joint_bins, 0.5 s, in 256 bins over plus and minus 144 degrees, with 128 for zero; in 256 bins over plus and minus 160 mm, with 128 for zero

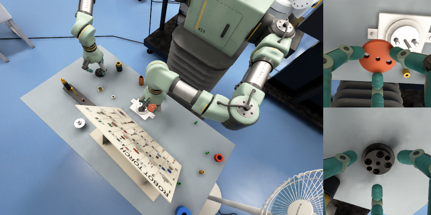R joints 91 63 -111 99 -117 82 -75, 461 -401 42, 0 0 -100, -4 -100 0, 63, tips 0 -39 146, 34 20 146, -34 20 147. L joints 84 11 -90 96 -131 109 -5, 459 -18 102, 0 0 -100, 56 -83 0, 42, tips 0 28 146, 25 -14 146, -26 -14 146. Torso joints 322. Base. Camera 723 143 744, -40 -17 -90, -62 78 12

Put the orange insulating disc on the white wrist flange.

128 128 128 128 128 128 128 114 128 128 128 128 128 128 128 128 128 125 124 130 122 125 129 135 49 128 128 128 128 128 128 128 128 128 128 128 128 128
